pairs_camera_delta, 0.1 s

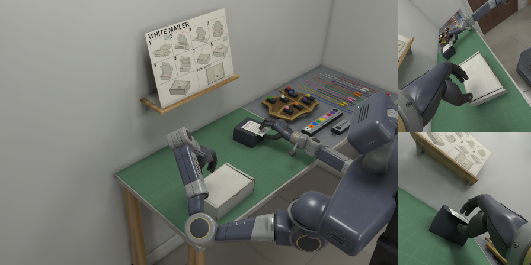R 302 -6 1921, -67 12 74, -41 -88 -23, 28, tips 15 25 124, 24 69 125, 6 69 125, -10 40 66, -21 39 60. L 25 145 1526, 1 81 59, -66 45 -61, 36, tips 15 -21 125, 24 -72 125, 6 -72 125, -10 -40 66, -22 -39 60. Base. Camera 1952, 1 -81 -58

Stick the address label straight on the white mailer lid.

R: position x=+0 y=+0 z=+0 rotation rx=+0.0 ry=+0.0 rz=+0.0 grip=-6 thumb thumb_x=+0 thumb_y=+4 thumb_z=+0 index index_x=+0 index_y=-5 index_z=+0 middle middle_x=+0 middle_y=-4 middle_z=+0 ring ring_x=-1 ring_y=+0 ring_z=+0 little little_x=+0 little_y=+0 little_z=+0 | L: grip=+1 thumb thumb_x=+0 thumb_y=+0 thumb_z=+0 middle middle_x=+0 middle_y=+0 middle_z=+0 ring ring_x=+0 ring_y=+0 ring_z=+0 little little_x=+0 little_y=+0 little_z=+0 | base forward=+0 left=+0 turn_left=+0.0
